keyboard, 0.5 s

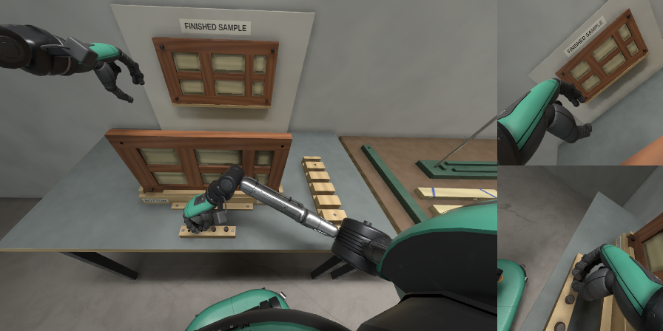R -136 522 220, 1 99 -17, -100 1 -1, 7, tips 15 35 124, 24 57 126, 6 58 125, -10 41 65, -21 39 59. L -291 180 435, 7 90 43, -15 43 -89, 42, tips 15 -18 124, 23 -75 125, 6 -75 125, -10 -40 66, -22 -39 60. Base. Head -18 41. Camera 1324, 2 72 69, 100 -3 0

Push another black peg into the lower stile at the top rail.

R> r2 x7 thumb 0 -3 2 middle 0 0 1 ring 0 1 -3 little 0 1 -2
